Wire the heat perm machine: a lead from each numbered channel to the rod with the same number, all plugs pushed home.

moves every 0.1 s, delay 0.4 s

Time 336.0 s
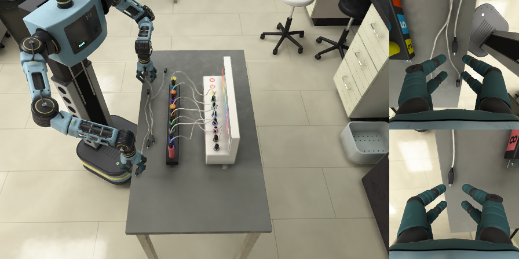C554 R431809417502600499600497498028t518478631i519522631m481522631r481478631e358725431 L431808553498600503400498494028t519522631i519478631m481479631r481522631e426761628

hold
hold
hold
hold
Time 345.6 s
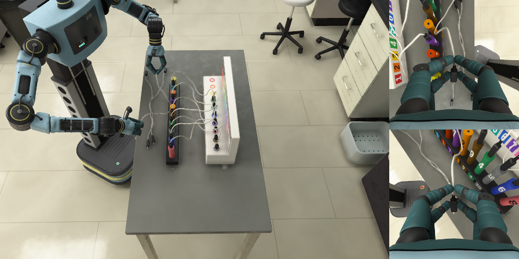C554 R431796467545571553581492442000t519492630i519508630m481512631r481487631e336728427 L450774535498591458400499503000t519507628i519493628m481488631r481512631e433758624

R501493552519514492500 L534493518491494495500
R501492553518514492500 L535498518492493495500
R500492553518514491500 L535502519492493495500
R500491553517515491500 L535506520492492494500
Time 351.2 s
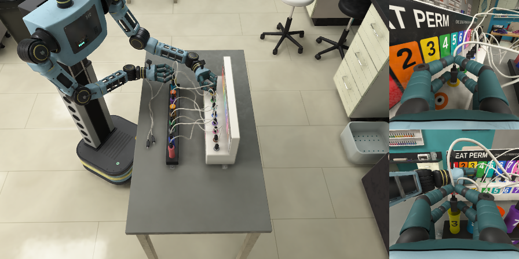C554 R466793549600503501501502400000t519493629i519508630m481512631r481487631e361773494 L520797527549506413413497451000t519507628i519493628m481488631r481512631e422771593

R502505500500500503500 L500504496502500502500
R501505499502499503500 L501504497
R499505499501499502500 L500504499
R498505499 L499504499500500500500
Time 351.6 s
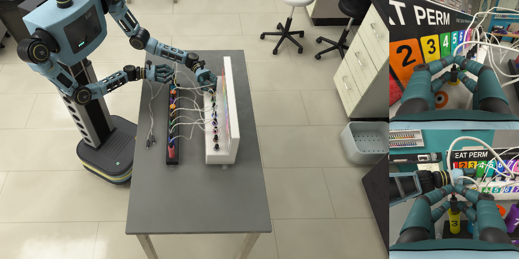C554 R466793549600502501501502400000t519493629i519508630m481512631r481487631e361773494 L520797528549505413413497450000t519507628i519493628m481488631r481512631e423771593

R498505500500500500500
hold
hold
L499504499
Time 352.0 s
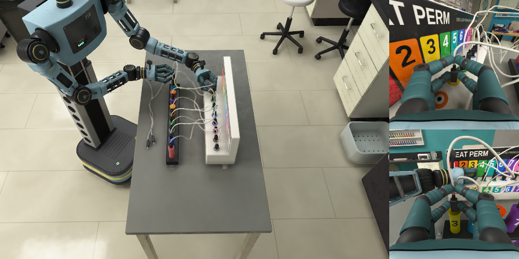C554 R467793549600504502502503400000t519493629i519508630m481512631r481487631e362772494 L520797527549507413413496450000t519507628i519493628m481488631r481512631e423771593

hold
hold
R498506500
R499508500
hold
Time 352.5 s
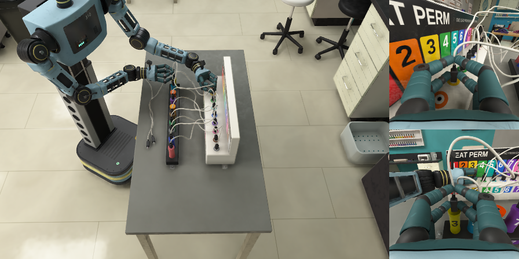C554 R467793549600503501501503400000t519493629i519508630m481512631r481487631e362772494 L520797527550506413413497450000t519507628i519493628m481488631r481512631e422771593

R499509500
L499504499
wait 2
R499505500t500511494i500480489m500477488r500524488 L499503499t500486492i500523485m500531481r500467479
R499502500t500503498i500491495m500487494r500513494 L499502499t500497498i500509495m500517492r500483491
Rt500494501i500504500m500500499r500501499 L499501499t500510502i500491501m500498499r500502498
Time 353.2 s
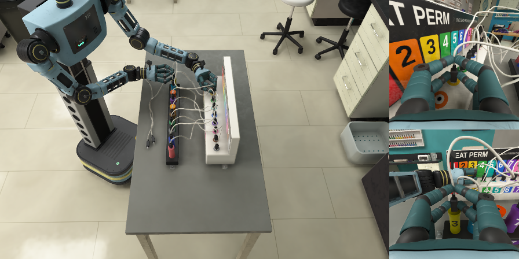C554 R467793549600502501501503400000t519493629i519508630m481512631r481487631e362772494 L520797527550506413413497450000t519507628i519493628m481488631r481512631e423771593

R499502500t500491502i500509501m500505500r500496500 Lt500515503i500485503m500491500r500510500
Rt500490502i500510501r500496500 Lt500516503i500483503m500490500r500511500
R497500500t500494501i500509501m500504500r500496500 L498499501t500509502i500488503m500490501r500510501
R492498500i500503501m500502501r500498501 L494496508t500503501i500495501m500496501r500504501
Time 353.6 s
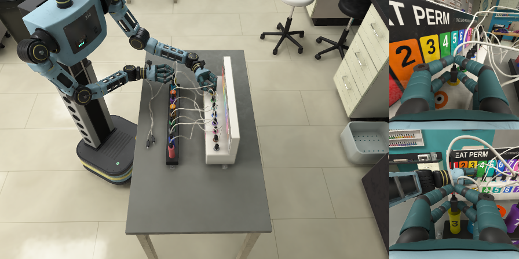C554 R467793549600503502501503400000t518492629i519508630m481513631r481487631e362772494 L520797527550506413413497450000t519507628i519493628m481487631r481512631e422771593

R487497500500500500500 L488494516501500501500i500499500r500501500
R481495499500500501500t500501500 L483490527503500502500t500499500i500501500m500501500r500499500
R476492499500500503500m500499500r500501500 L478486535506500504500
R471488499500500506500 L474482544511500506500
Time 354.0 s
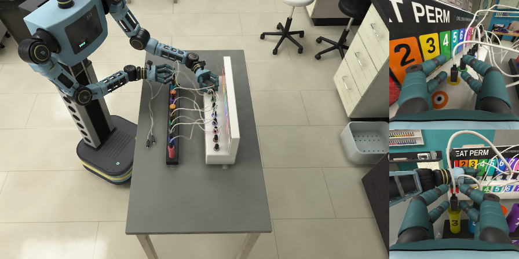C554 R467794549600504502502503400019t518482631i519518631m481517631r481483631e361773494 L520798527549507413413496450029t519523631i519477631m481477631r481522631e422771593

R468485499500500508500e476506489 L470478550515501508500m500501500
R467484499500500511500 L469476554518501510500
R467484499499500512500 L471477555520501512500
R469485499499500513500 L479480556521501512500
